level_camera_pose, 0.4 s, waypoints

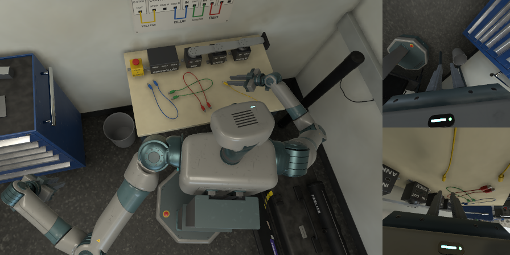R 339 1311 786, -69 65 33, -44 -1 -90, 28. L -498 1253 184, 17 94 29, -86 0 51, 25. Base. Camera 1395, 8 93 35, 100 -8 0
R585828447431565533456499410028 L376813296517594529414500551025 B500500500

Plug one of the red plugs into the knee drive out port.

R583844452433565536453500412028
